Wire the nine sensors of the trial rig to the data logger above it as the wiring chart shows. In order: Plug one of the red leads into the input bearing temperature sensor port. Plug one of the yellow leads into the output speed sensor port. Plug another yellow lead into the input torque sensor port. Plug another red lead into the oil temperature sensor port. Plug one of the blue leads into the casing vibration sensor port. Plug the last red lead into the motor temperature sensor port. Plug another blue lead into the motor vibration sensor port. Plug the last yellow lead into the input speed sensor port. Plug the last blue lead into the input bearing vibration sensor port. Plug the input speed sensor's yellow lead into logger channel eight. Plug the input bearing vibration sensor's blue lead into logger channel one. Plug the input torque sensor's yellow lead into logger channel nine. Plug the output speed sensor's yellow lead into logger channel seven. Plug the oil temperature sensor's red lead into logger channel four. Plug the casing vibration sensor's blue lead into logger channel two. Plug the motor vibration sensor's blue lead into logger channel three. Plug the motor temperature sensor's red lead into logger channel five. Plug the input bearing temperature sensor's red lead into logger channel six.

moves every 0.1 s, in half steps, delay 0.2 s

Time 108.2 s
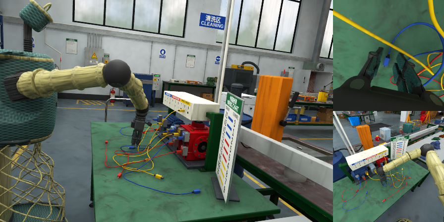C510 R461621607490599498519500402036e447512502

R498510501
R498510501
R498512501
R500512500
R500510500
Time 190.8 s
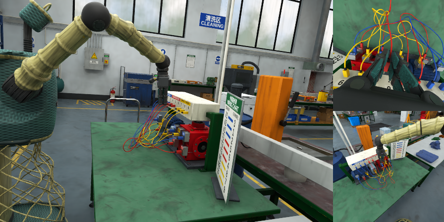C510 R502552603509600502473501596013e424460514

R510516502
hold
hold
hold
hold
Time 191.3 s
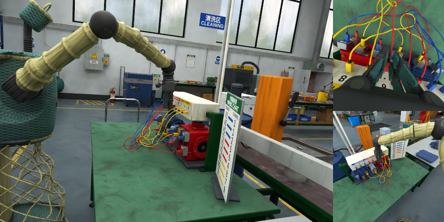C510 R506556605509600503470500595013e427463516

hold
hold
hold
R502498504
R506498508
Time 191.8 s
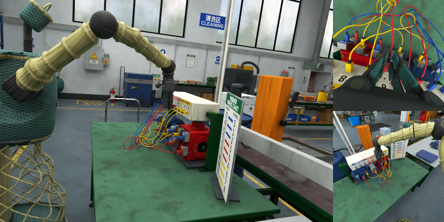C510 R506556605509600503470500595013e427463516

R507498510
R507500510
R509498509
R509498509
R506500508
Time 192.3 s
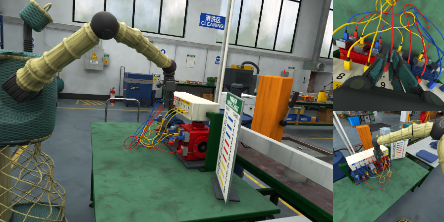C510 R508556607509600503470500595013e428463519

R507500505e505508502
R511498504e507508501
R512500503e506506504
R511500504e504504507
R512498505501502497500e503504505
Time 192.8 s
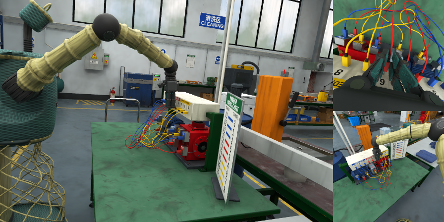C510 R510556608509600503470500595013e429465520

R512498505
R513498505
R513496505
R516498506
R516498506
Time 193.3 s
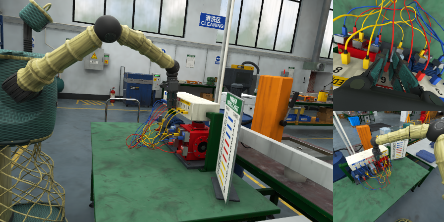C510 R512556609509600503470500596013e431467522

hold
hold
hold
hold
R504500503499500498500
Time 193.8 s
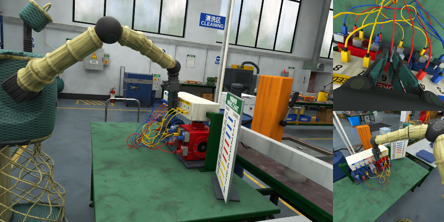C510 R513556609508600503471500596013e431467522

R498500501500500500500
hold
hold
R496500502500500500523
hold
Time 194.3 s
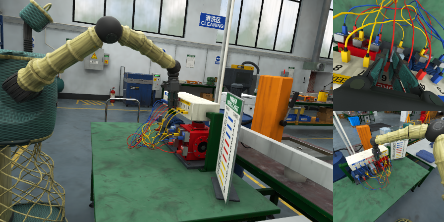C510 R513556609509600503471500596013e431467522

R498500501
hold
R496494500500500500514
R488482497
R471460492
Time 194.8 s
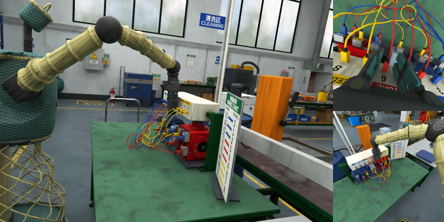C510 R513556609508600503471500596039e430466522

R451438486e465464466
R430420481e450452453
R413412476500500500500e437444444
R407416474499500498500e434448443
R412426474
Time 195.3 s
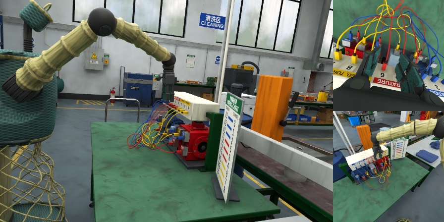C510 R501542605509600503471500596050e419455512

R432446480
R456466488
R477482494
hold
hold
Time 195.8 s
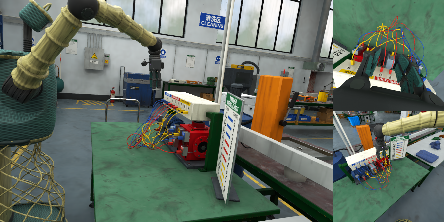C510 R482526600510599503471500596050e408447503

hold
hold
hold
hold
hold
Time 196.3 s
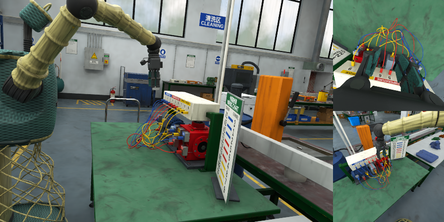C510 R482526600510599503471500596050e408447503

hold
hold
hold
hold
hold
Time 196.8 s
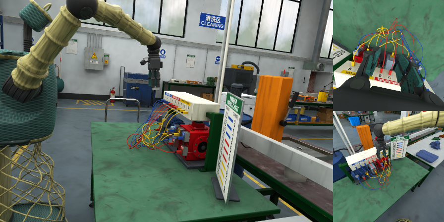C510 R482526600510599503471500596050e408447503

hold
hold
hold
hold
hold
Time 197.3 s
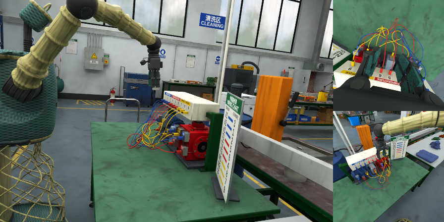C510 R482526600510599503471500596050e408447503

done
